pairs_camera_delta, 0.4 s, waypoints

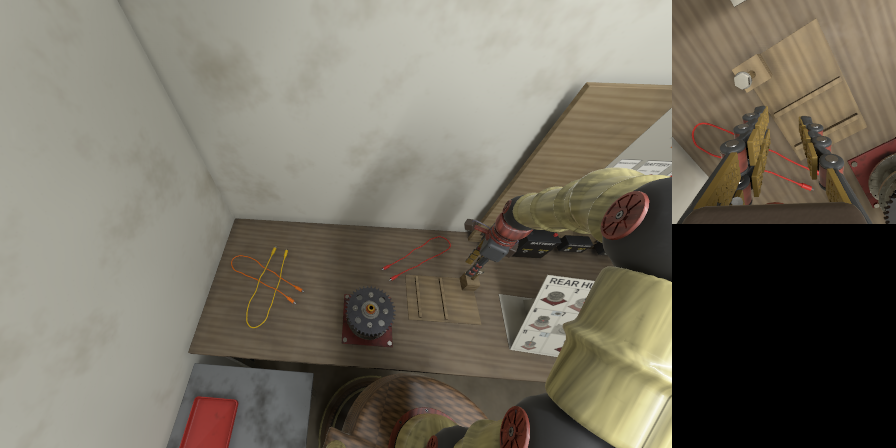R 429 134 849, -1 57 82, -53 69 -49, 32. Base. Camera 976, 0 -57 -82

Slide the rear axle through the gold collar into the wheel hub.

position x=+61 y=-6 z=+24 rotation rx=+0.3 ry=+1.5 rz=+1.4 | base forward=+0 left=+0 turn_left=+0.0
